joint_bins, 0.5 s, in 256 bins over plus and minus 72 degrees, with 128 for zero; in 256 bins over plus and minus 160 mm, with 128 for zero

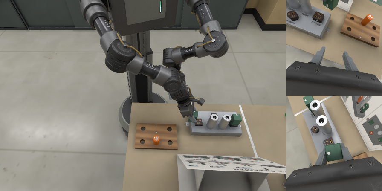R joints 83 -3 -118 68 -33 -5 -73, 604 98 140, 27 42 -87, 84 -54 0, 40. L joints 73 1 -128 116 -84 -70 29, 426 80 94, 63 -12 -77, -19 -98 0, 58. Torso joints 920. Camera 1013 -280 967, -60 16 -79, 30 95 -4

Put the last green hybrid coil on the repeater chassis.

123 114 122 103 133 149 110 69 128 128 128 128 128 128 128 134 128
